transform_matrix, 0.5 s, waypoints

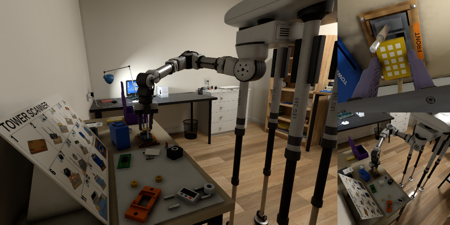R 689 -173 891, 5 -5 -100, -100 4 -5, 39. Base. Camera 862 607 1160, -34 -91 -24, -93 36 -3
matrix: -0.040 -0.998 0.052 0.689 -0.998 0.037 -0.050 -0.173 0.048 -0.054 -0.997 0.891; gripper: 0.039
base: 0.000 0.000 0.000

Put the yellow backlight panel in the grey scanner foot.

matrix: -0.038 -0.998 0.055 0.690 -0.998 0.036 -0.050 -0.172 0.048 -0.057 -0.997 0.877; gripper: 0.033
